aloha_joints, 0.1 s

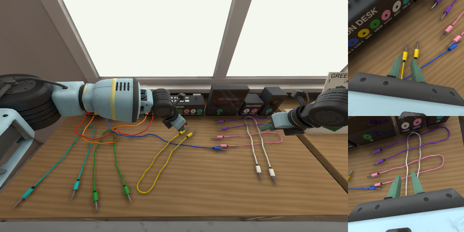R joints 121 79 -98 121 72 -68 46, 489 -384 126, 42 1 -91, 1 -100 -1, 27. L joints 120 17 -107 93 81 -51 29, 544 -29 70, 26 -34 -91, -79 -61 0, 26. Torso joints 416. Base. Head 0 46. Camera 190 0 504, 70 0 -72, 0 -100 0
[2.088, 0.293, -1.867, 1.630, 1.407, -0.895, 0.505, 0.24, 2.110, 1.372, -1.714, 2.117, 1.256, -1.195, 0.800, 0.25, 0.416, 0.000, 0.000, 0.000, 0.000, 0.798]

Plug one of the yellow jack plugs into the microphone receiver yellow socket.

[2.084, 0.290, -1.867, 1.623, 1.406, -0.893, 0.503, 0.24, 2.110, 1.372, -1.714, 2.117, 1.256, -1.194, 0.799, 0.25, 0.416, 0.000, 0.000, 0.000, 0.000, 0.797]
